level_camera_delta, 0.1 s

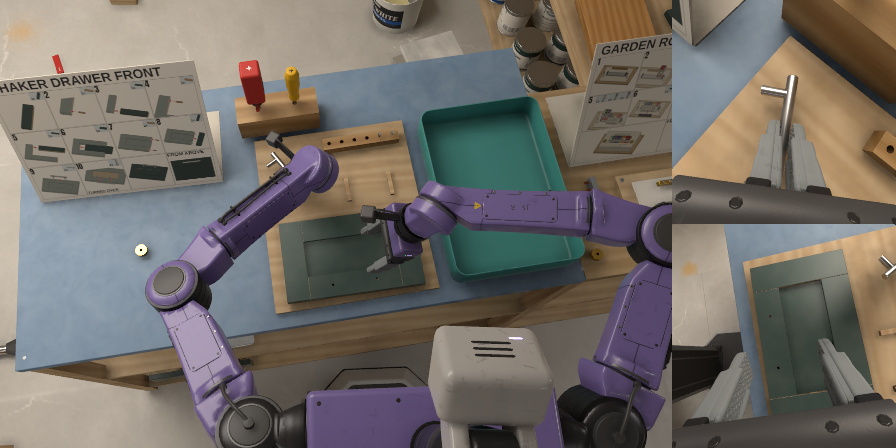R 66 1040 317, -47 88 -7, -14 0 99, 67. L -111 1154 537, -31 87 39, 78 0 62, 11. Base. Camera 2066, 0 94 34, 100 0 0

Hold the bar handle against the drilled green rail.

R500500500500500500500 L495511517501460502489 B500500500
